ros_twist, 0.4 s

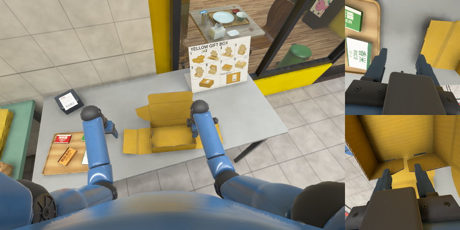R 484 -114 865, -1 0 -100, 100 7 -1, 48. L 444 335 884, 2 -1 -100, 7 -100 1, 60. Base. Camera 93 2 1683, 52 0 -86, 1 -100 0

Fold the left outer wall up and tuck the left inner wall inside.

right_twist: {linear: {x: 0.000, y: 0.000, z: 0.000}, angular: {x: 0.00, y: 0.00, z: 0.00}}
right_gripper: {position: 0.050}
left_twist: {linear: {x: -0.001, y: 0.011, z: -0.001}, angular: {x: 0.00, y: 0.00, z: 0.00}}
left_gripper: {position: 0.060}
cmd_vel: {linear: {x: 0.000, y: 0.000}, angular: {z: 0.000}}
